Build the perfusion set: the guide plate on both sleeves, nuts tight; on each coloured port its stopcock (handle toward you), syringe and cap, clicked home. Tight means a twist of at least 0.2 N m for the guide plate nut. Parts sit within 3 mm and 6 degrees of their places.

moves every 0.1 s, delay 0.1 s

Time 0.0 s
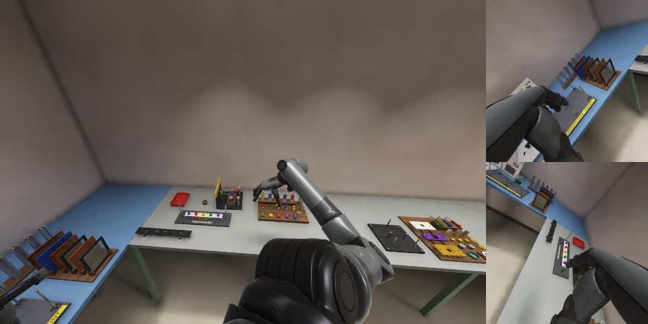C528 R529630400500600501408500538096t517487622i529606624m506607625r482607621e572599309 L375622287500600500592500462096t517513622i529394623m506393625r482393621e398558188 E432528

hold
L501500492500498500500
L504500480500495500500
L506500466500492500500
L508499455500490500500
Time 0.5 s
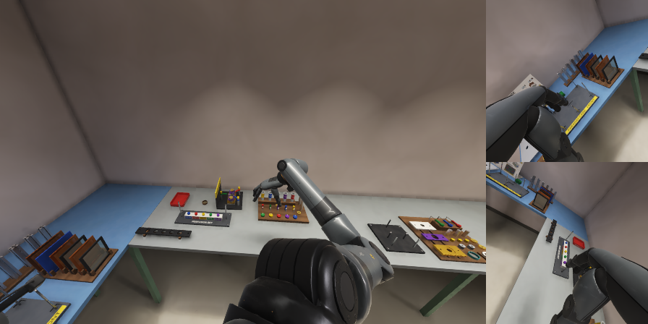C528 R529631400500600501408500538096t517487622i529606624m506607625r482607621e572599308 L376622281500600500594500466096t517513622i529394623m506393625r482393621e398558184 E432528

L509499447500488500500
L511500441500486500500
L512501438499485499500
L512500437499485499500
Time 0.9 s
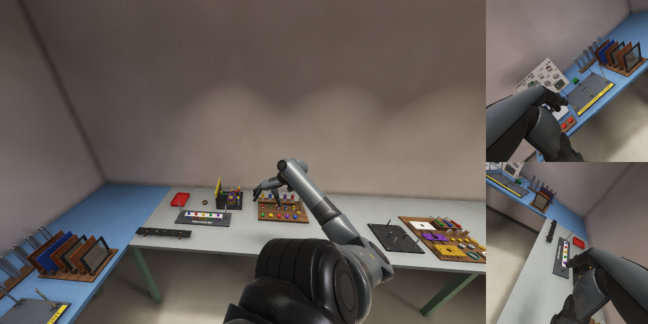C528 R529630400500600501408499538096t517487622i529606624m506607625r482607621e572599309 L381621255500600501599501487096t517513622i529394623m506393625r482393621e400554163 E432528

L511500437499485500500
L511500437499485500500
L512500437499485499500
L512500437499485499500
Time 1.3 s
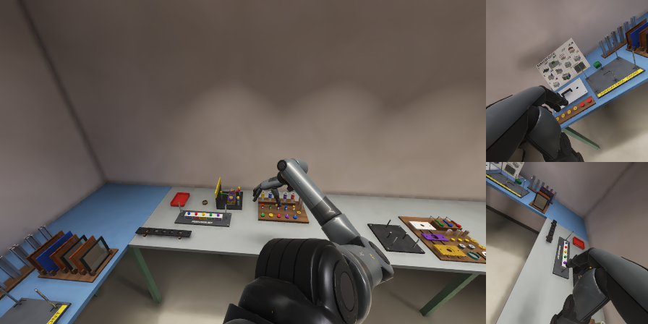C528 R529630400500600501408499538096t517487622i529606624m506607625r482607621e572599309 L385621228499600501600501509096t517513622i529394623m506393625r482393621e408549143 E432528

L512500437499485500500
L511500438499485500500
L511500438499485499500
L511500437500485499500
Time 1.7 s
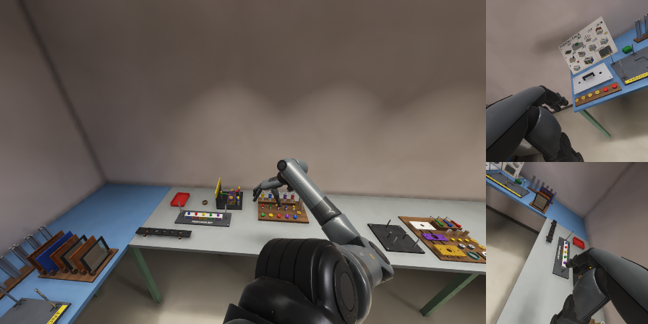C528 R529630400500600501408499538096t517487622i529606624m506607625r482607621e572599309 L390621201499600500595500531096t517513622i529394623m506393625r482393621e425542125 E432528

L510500449500488500500
L507500467499492500500
L504500480499495499500
L502500484499496499500
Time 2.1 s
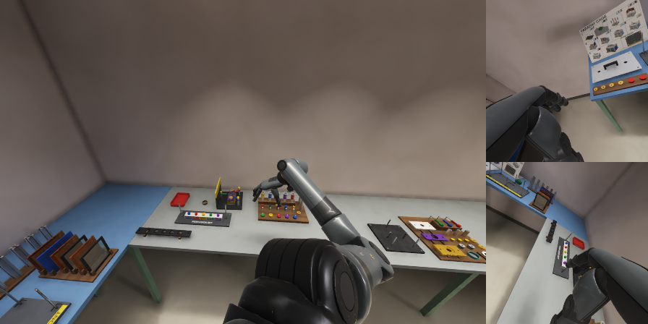C528 R529630401500600501408499538096t517487622i529606624m506607625r482607621e571599309 L393621184500600501590500544096t517513622i529394623m506393625r482393621e439536117 E432528

L502500484500496500500
L503500482500496500500
L503500481500495500500e515490498
L504500480500495500500e516482502
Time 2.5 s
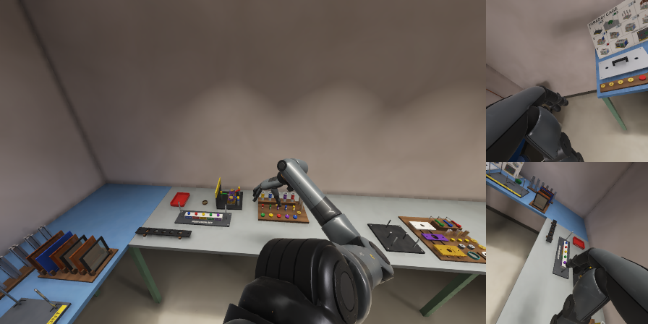C528 R529630400500600501408499538096t517487622i529606624m506607625r482607621e572599309 L394621178500600501588500548096t517513622i529394623m506393625r482393621e445533115 E432528

L504500477499495500500e518474506
L504499475499494500500e518471510
L505499475500494500500e519471511
L505500475500494500500e517476511
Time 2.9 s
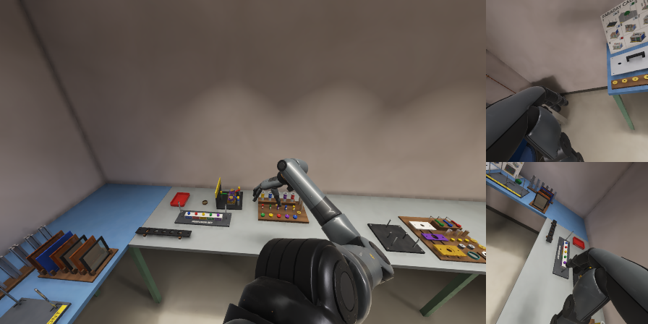C528 R529630400500600501408499538096t517487622i529606624m506607625r482607621e572599309 L396621166500600500583500556096t517513622i529394623m506393625r482393621e455520119 E432528

L504500479500495500500
L502500488
hold
hold
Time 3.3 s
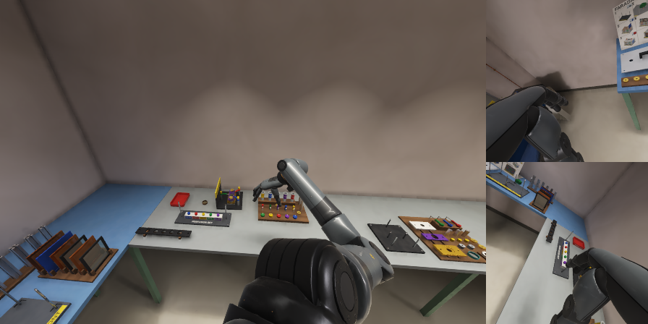C528 R529630400500600501408499538096t517487622i529606624m506607625r482607621e572599309 L397621161499600500580500560096t517513622i529394623m506393625r482393621e458516121 E432528

hold
B501500497
B505500490
B510500479
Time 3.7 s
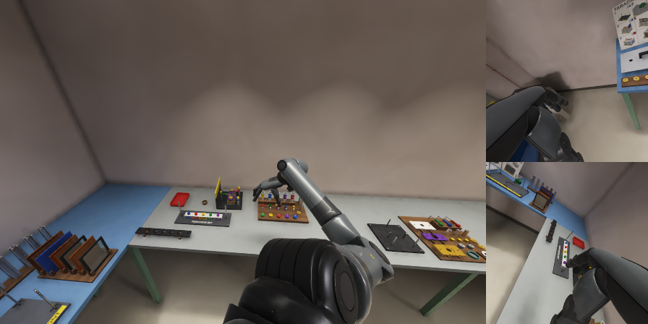C528 R529630400500600501408499538096t517487622i529606624m506607625r482607621e572599309 L397621161499600500580500560096t517513622i529394623m506393625r482393621e459516121 E432528

R499500500 L498500501 B515500468
R499501501 B519499459
B523499451
L499500502 B526499444
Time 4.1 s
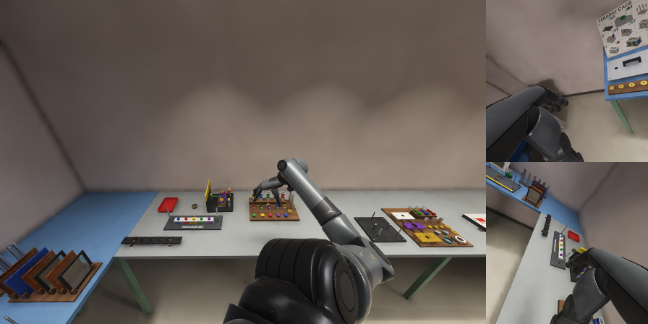C528 R529630400500600501408500538096t517487622i529606623m506607625r482607621e572599309 L397621161499600500580500560096t517513622i529394623m506393625r482393621e458516122 E432528

R501500500 B529498439
B533498432
B536498427
B537497424
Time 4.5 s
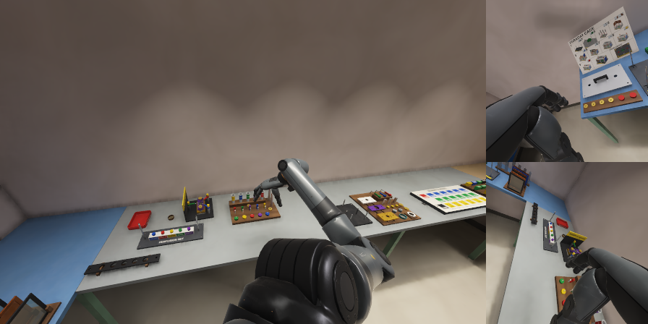C528 R529630400500600501408499538096t517487622i529606623m506607625r482607621e572599309 L397621161499600500580500560096t517513622i529394623m506393625r482393621e458516122 E432528

B538497419
R501501501 L500500501 B539497418
B539497420
B539497420
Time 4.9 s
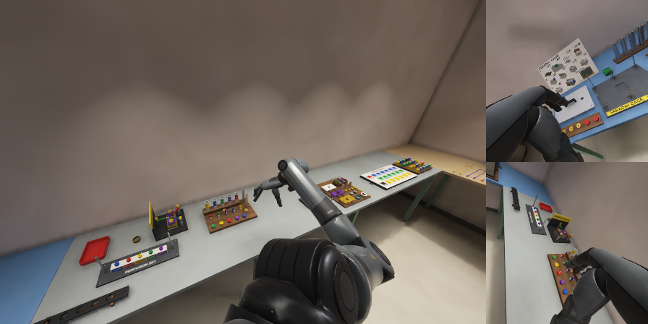C528 R529630400500600501408499538096t517487622i529606623m506607625r482607621e572599309 L397621161500600500580500560096t517513622i529394623m506393625r482393621e458516121 E432528

B538497421
B536497425
B534497429
B532497436
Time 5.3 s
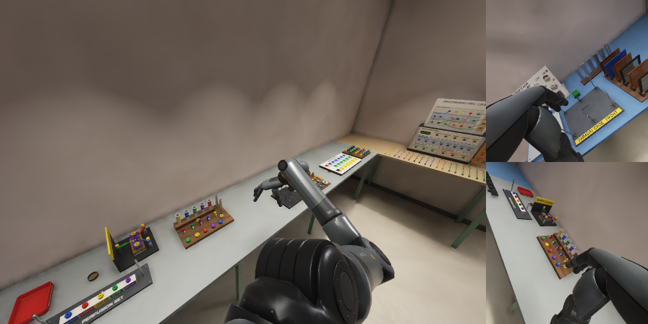C528 R530630400500600501408500538096t517487622i529606623m506607625r482607621e572599310 L397622161500600500580500560096t517513622i529394623m506393625r482393621e463516119 E432528

B529498442
R500500500 B525498450
B521498458
B518499465
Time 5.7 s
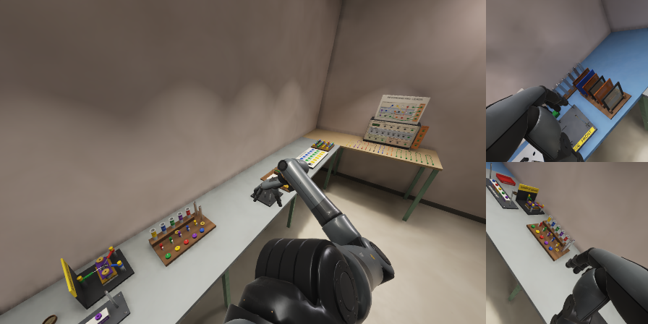C528 R529630400500600501408500538096t517487622i529606623m506607625r482607621e572599308 L397621161500600500580500560096t517513622i529394623m506393625r482393621e458516121 E432528

R501499500 L502499499 B513499474
R500499500 B508499483
R499499499 L502500498 B504499491
R500499499 B504499502
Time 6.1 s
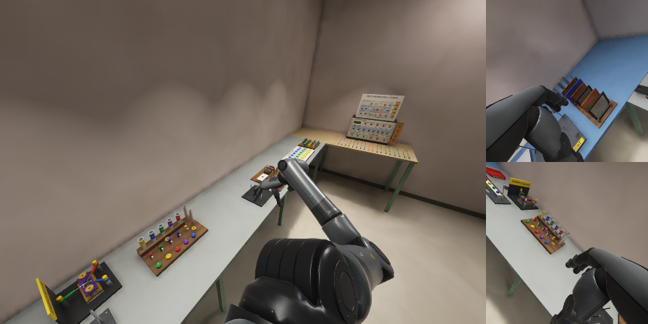C528 R529630400500600501408500538096t517487622i529606623m506607625r482607621e572599308 L397621161500600500580500560096t517513622i529394623m506393625r482393621e458516121 E432528

B510499516
B519500532
R495501501 L497501500 B528500549
Le500496503 B535501563
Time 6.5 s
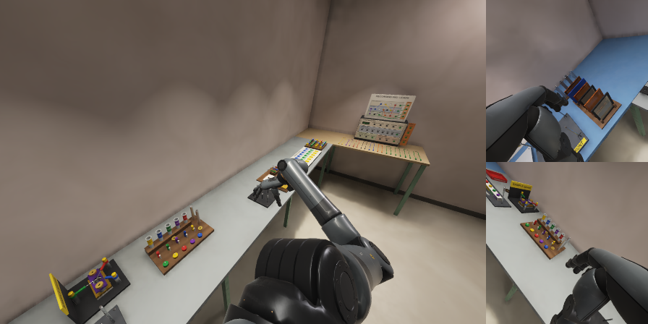C528 R528630401499600501408499538096t517487622i529606623m506607625r482607621e570599309 L397621161499600500580501560096t517513622i529394623m506393625r482393621e457515122 E432528

R494500501 B540502573
R497499500 L498501499500499500500 B544503580
B546504582
L500500498 B545504581
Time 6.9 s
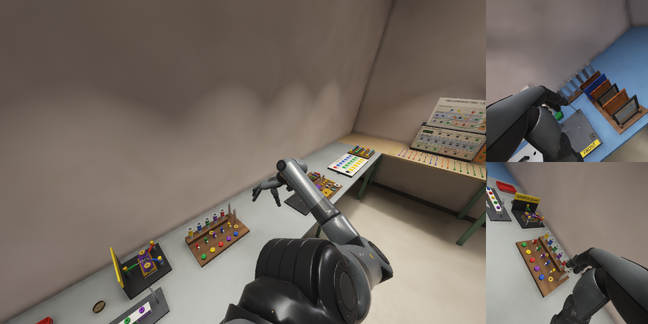C528 R528631400500600501408499538096t517487622i529606623m506607625r482607621e576599306 L398621160499600500579501561096t517513622i529394623m506393625r482393621e457515122 E432528

B543504576
B540503568
B535503558
B528502546
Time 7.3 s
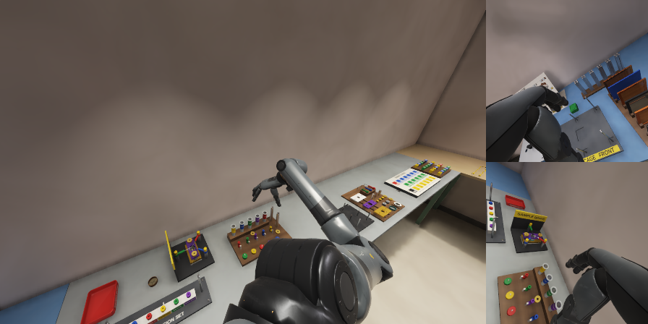C528 R528630400500600501408500538096t517487622i529606623m506607625r482607621e572599309 L398621160500600500579500561096t517513622i529394623m506393625r482393621e459515122 E432528

R503499499 B520502532
L502499499 B511501516
R505500499 L502499501
R505500499
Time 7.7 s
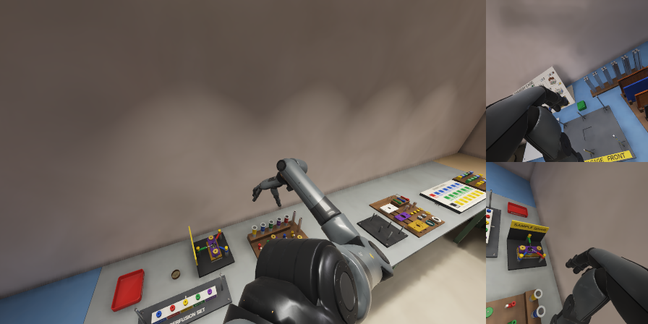C528 R529630400500600501408500538096t517487622i529606623m506607625r482607621e573599309 L398622161500600500579500561096t517513622i529394623m506393625r482393621e459515122 E432528

hold
L500500500500501500500
hold
R498500500
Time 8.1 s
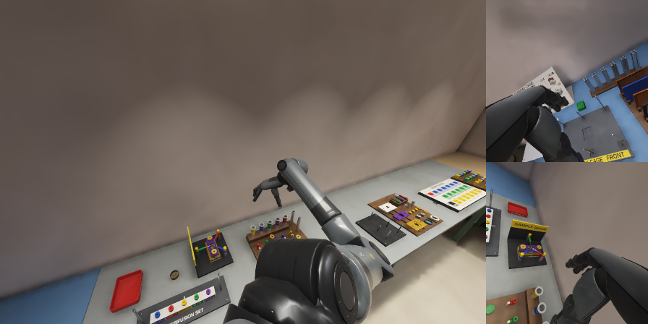C528 R529630400500600501408499538096t517487622i529606623m506607625r482607621e572599309 L397621161499600500580500560096t517513622i529394623m506393625r482393621e458515122 E432528

L500500499
hold
hold
hold
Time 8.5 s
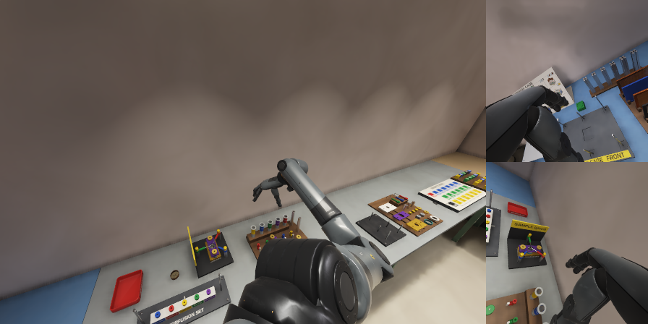C528 R529630400500600501408499538096t517487622i529606623m506607625r482607621e572599309 L397621161499600500580500560096t517513622i529394623m506393625r482393621e458515122 E432528

B497500504
B490500516
B480499534
R502499498 L504499497 B470498553
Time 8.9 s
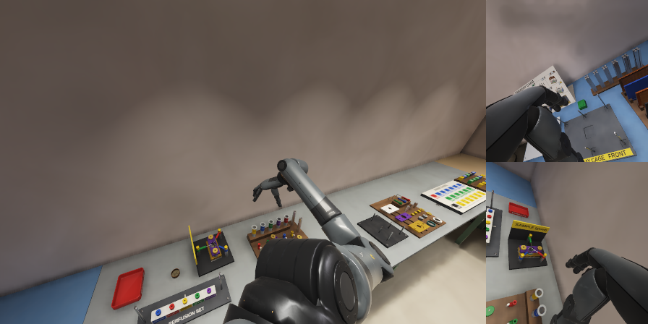C528 R529631400500600500408500538096t517487622i529606623m506607625r482607621e573599308 L398622160500600500580500560096t517513622i529394623m506393625r482393621e460515121 E432528

R502498497 B462498565
R502498498 B458497570
L502499499 B458497570
B462497566
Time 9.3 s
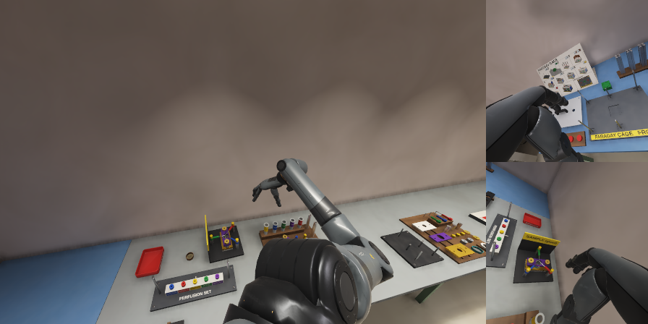C528 R528630401500600501408499538096t517487622i529606623m506607625r482607621e571599310 L397622160499600500580500560096t517513622i529394623m506393625r482393621e458515123 E432528

B467498554
B476498539
R499501501 B486499522
R499501501 L497501502 B497499510
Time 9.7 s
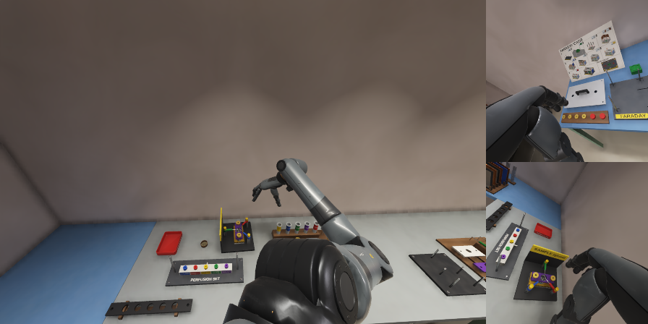C528 R528630401499600501408499538096t517487622i529606623m506607625r482607621e570599309 L397621160499600500580501560096t517513622i529394623m506393625r482393621e457515123 E432528

R499501501 L496501503 B506499514
R497501502 B514499533
L498501501 B519500554
R496499500 B522500564
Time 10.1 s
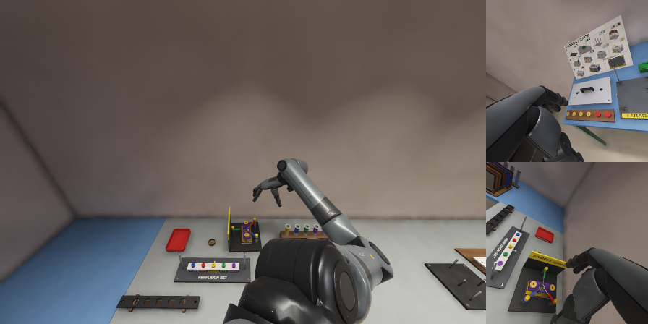C528 R528631400499600501408499538096t517487622i529606623m506607625r482607621e571599308 L397621160499600500580501560096t517513622i529394623m506393625r482393621e458515121 E432528

L499501497 B521500561
B518500550
B511500535
L502499501
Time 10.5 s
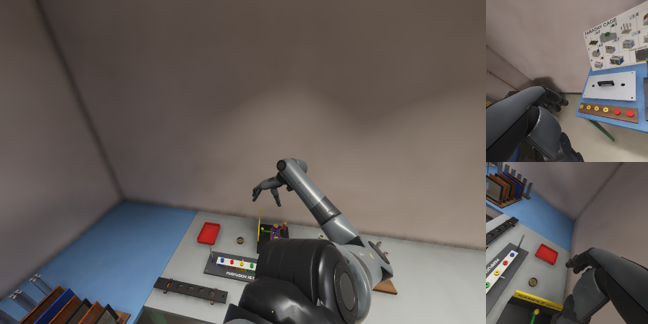C528 R529630400500600501408500538096t517487622i529606623m506607625r482607621e573599309 L398622160500600500580500560096t517513622i529394623m506393625r482393621e460514122 E432528

R505500500
R505500499
hold
hold
